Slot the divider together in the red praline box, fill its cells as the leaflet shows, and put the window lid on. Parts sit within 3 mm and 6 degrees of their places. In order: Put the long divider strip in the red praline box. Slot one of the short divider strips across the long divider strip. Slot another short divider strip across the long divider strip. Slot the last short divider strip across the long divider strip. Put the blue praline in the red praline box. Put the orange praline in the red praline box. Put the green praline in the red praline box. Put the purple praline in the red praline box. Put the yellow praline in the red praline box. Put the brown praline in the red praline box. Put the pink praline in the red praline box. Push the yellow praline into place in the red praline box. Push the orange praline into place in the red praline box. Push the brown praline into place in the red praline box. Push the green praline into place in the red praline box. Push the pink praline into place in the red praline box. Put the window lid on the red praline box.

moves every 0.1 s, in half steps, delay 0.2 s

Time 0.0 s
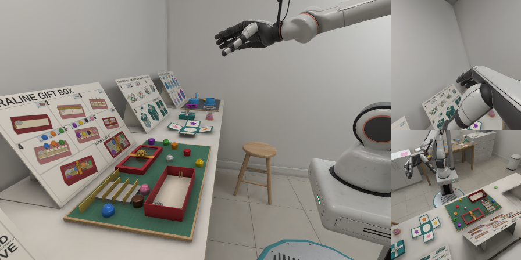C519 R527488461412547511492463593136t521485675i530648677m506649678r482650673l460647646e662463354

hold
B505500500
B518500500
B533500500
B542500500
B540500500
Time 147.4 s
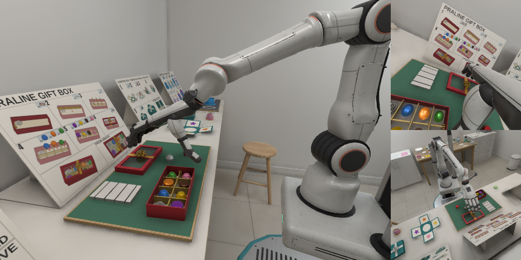C519 R478577388495599486407501537136t521447649i530684648m505685648r482686643l456680615e610478390

Rt499529521i503472524m503478521r501389488l509414530
Rt498529517i502472518m503476520r503394448l513384489
Rt501518510i501483509m501475516r505441438l511411443
Rt502509504i500492503l505464445
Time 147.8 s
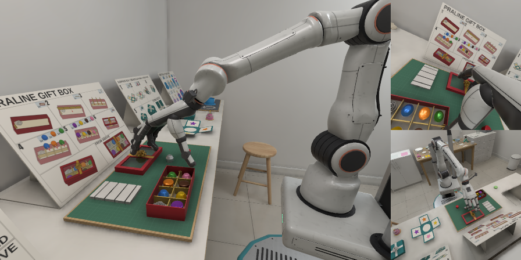C519 R478577388495599486407501537136t520479673i533653675m509661672r484563617l467570629e610478390

Rt501503501i500497501r501498488l501496473
Rm500498501
R497488505500498500500t499510502i501497500m500494500l501501496
R489470514502496498500t500515502i501491500m500489500l501501498
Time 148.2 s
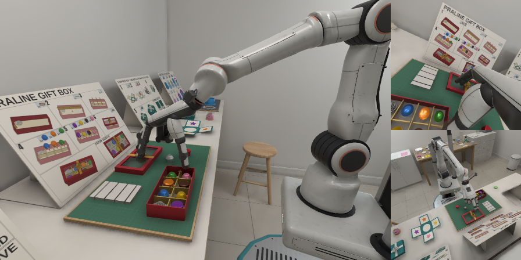C519 R478577388495599486407501537136t522485675i533645678m509649678r486557594l469555587e610478390

R474450525505492497500t500516501i500492499m500488500
R461432534507488497500t500511500i500496498m500488500
R448444548509486498500t499503500i500494499m500489500
R435476559511486498500t500503500i500496500m500495500
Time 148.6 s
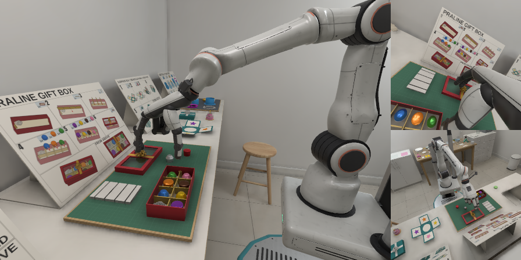C519 R472567393498599489405501531111t522502677i533634678m508636678r486557594l470556585e607478390

R433518561509486498500t500502500i500495500m500496500
R446552549508488500500t500503500i500499500r500500499
R463562537508490500500t500513500i500494500m500492499r500500496l501500497
R478548524506494501500t500502500i500499500m500499500r500500499l501500500
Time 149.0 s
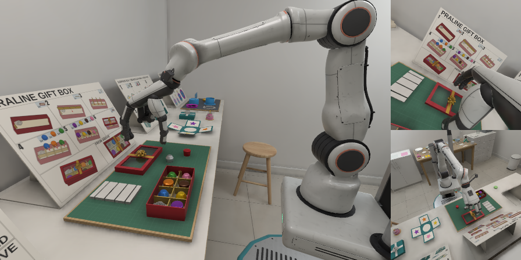C519 R459569405501600496402502521102t521505677i533629678m508628678r486557594l470556585e592481393

R489528514503496503500t500497500i500499500r500500501l500500501
R497512505
hold
hold
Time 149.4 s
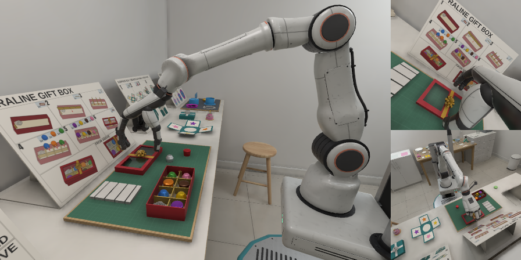C519 R455576409502600498401502517100t521506677i534627678m508627678r486557594l469556585e586483394

hold
R503512497
R503526497502502502500
R503530497
